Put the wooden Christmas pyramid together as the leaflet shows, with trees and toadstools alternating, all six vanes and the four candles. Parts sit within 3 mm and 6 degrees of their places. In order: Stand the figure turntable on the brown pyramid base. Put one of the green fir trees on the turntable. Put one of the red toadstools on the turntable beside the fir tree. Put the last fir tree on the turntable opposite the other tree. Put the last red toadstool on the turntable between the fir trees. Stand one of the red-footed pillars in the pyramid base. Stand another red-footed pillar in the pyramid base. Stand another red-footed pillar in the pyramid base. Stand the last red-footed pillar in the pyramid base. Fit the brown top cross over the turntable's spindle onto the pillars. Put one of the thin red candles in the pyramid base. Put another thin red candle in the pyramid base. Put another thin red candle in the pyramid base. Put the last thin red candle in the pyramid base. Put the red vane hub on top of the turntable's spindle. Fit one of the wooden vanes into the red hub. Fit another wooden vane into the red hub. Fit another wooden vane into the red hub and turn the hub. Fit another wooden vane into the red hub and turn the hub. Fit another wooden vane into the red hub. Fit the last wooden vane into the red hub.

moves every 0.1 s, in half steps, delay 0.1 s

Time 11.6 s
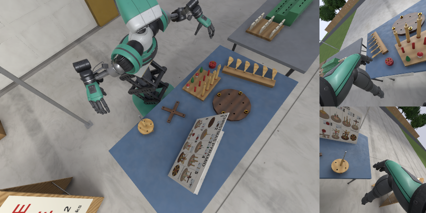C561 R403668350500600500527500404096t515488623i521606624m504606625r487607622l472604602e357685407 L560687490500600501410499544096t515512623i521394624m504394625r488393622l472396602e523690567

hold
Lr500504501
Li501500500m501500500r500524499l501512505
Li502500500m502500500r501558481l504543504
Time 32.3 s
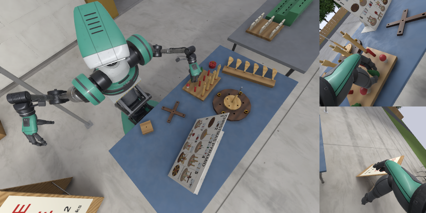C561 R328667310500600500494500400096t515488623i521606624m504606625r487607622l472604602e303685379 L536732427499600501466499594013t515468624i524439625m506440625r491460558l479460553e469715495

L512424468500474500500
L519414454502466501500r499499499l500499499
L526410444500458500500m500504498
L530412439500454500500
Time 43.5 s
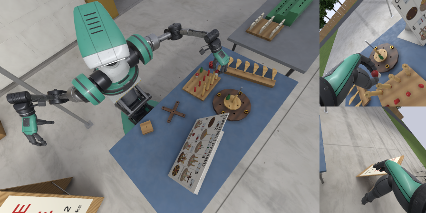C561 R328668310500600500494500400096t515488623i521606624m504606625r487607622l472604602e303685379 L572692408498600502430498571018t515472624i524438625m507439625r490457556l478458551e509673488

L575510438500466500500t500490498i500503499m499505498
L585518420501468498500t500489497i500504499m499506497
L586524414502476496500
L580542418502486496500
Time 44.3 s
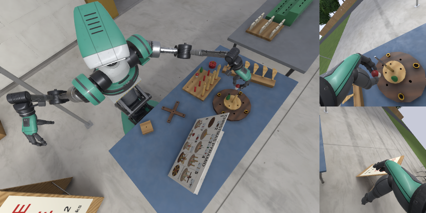C561 R328668310500600500494500400096t515488623i521606624m504606625r487607622l472604602e303685379 L601704382498600501413497550018t515472624i524438625m506439625r490457556l478458551e521683447

L514588484
L504558495
L501534498t500491498m500505498
L500512500t500493499i499503499m500504499
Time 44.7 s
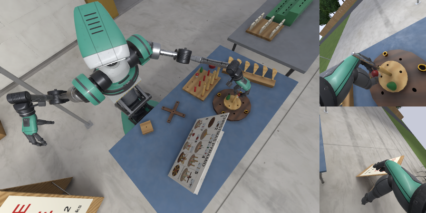C561 R328668310500600500494500400096t515488623i521606624m504606625r487607622l472604602e303685379 L604721379498600501413498550018t515472624i524438625m506439625r490457556l478458551e520687442

hold
hold
L500500500l500500501
hold
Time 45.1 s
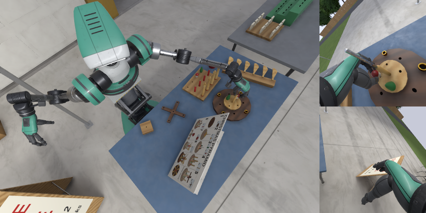C561 R328667310500600500494500400096t515488623i521606624m504606625r487607622l472604602e303685379 L605723379499600501413499550019t515472624i524437625m506439625r490457556l478458551e519688443

hold
L500500500
L499504502503500499500
L501506503507500499500
L501508503507500499500
L500508500
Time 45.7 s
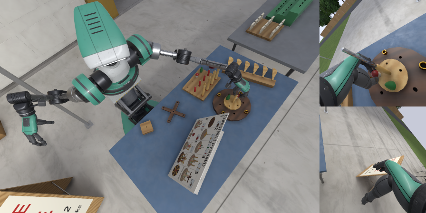C561 R328667310500600500494500400096t515488623i521606624m504606625r487607622l472604602e303685379 L605724379500600504413498550019t515472624i524437625m506439625r490457556l478458551e519688442

L500510500
L500510500
L500510500
L498508499
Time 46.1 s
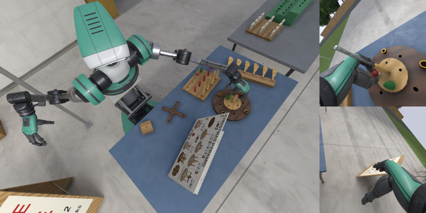C561 R328667310500600500494500400096t515488623i521606624m504606625r487607622l472604602e303685379 L605726379500600505414497550019t515472624i524437625m506439625r490457556l478458551e519688442

hold
L500502500
Lt500491498m500505498
Li499504499l501500500
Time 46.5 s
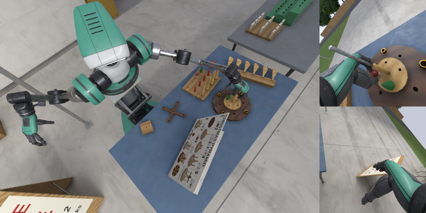C561 R328668310500600500494500400096t515488623i521606624m504606625r487607622l472604602e303685379 L605727379500600505413497550019t515472624i524437625m506439625r490457556l478458551e519689442

Lt500490497m500506498
Lt500489497
L497500503500492500500i499505499
L493500506500482500500
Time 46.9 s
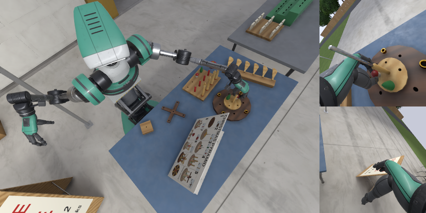C561 R328668310500600500494500400096t515488623i521606624m504606625r487607622l472604602e303685379 L605727379500600505413497550018t515472624i524437625m506439626r490457556l478458551e519689442

L487500509502470501500
L483500512502464501500
L482500511500460500500
L481500509500458500500
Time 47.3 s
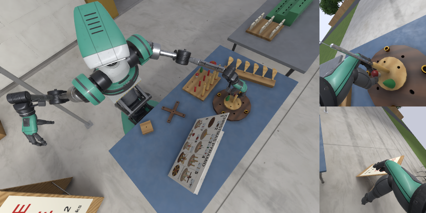C561 R328668310500600500494500400096t515488623i521606624m504606625r487607622l472604602e303685379 L602726381499600505405497531018t515472624i524437625m506439626r490457556l478458551e518690444

L480500506500458500500e498502499
L479500503502458501500
L479500503502458501500
L477500498500460500500
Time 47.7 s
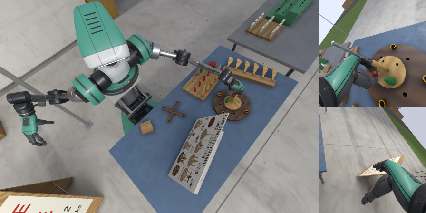C561 R328667310500600500494500400096t515488623i521606624m504606625r487607622l472604602e303685379 L598726382498600505400498501018t515472624i524437625m506439626r490457556l478458551e518691444

L479500497500460500500
L478500494500458500500
L480500491502458501500
L481500489502458501500
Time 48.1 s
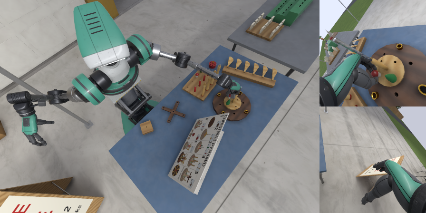C561 R328667310500600500494500400096t515488623i521606624m504606625r487607622l472604602e303685379 L593726381497600504405499469018t515472624i524437625m506439626r490457556l478458551e517692437

L484500491500464500500
L486500491500470500500
L492500494502480501500t501491498i500504499
Lt501493498i500503499m500505498
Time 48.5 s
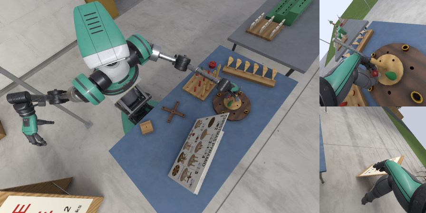C561 R328668310500600500494500400096t515488623i521606624m504606625r487607622l472604602e303685379 L591726380497600503413499451018t515472624i524437625m506439626r490457556l478458551e516692432

hold
hold
L500500500500502500500t500496499i500502500m500503499
L500500500500504500500t500499500i500501500m500501500
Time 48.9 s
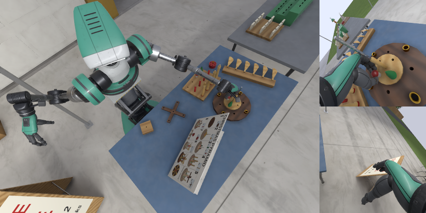C561 R328667310500600500494500400096t515488623i521606624m504606625r487607622l472604602e303685379 L590726379496600504414499449019t515472624i524437625m506439626r490457556l478458551e516691430

Lt500501500i500499500m500499500
Lt500501500i500498500m500498500
Lt500502500i500497500m500497500
Lt500502500i500497500m500497500
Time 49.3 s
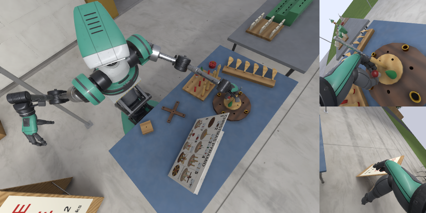C561 R328668310500600500494500400096t515488623i521606624m504606625r487607622l472604602e303685379 L590726379497600504413499450022t515474624i525436625m506437626r490457556l478458551e516691430

Lt500505500i500494500m500491500r500501502l500501502
Lt500503500i499495500m500493500r500501504
Lr500503505l501502505
Lr500501506l500501504
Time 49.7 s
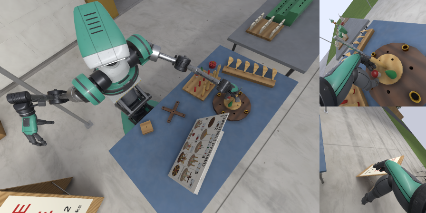C561 R328667310500600500494500400096t515488623i521606624m504606625r487607622l472604602e303685379 L590726379497600504413499450033t515478624i524430625m506429626r490458559l478459553e516691430

L500488500t500502500i500497500m500498499l500500503
L499468502500502500500r500499503l500500502
L494444513500506500500r500500502
L483426532500512500500m500499500r500500502l500500501
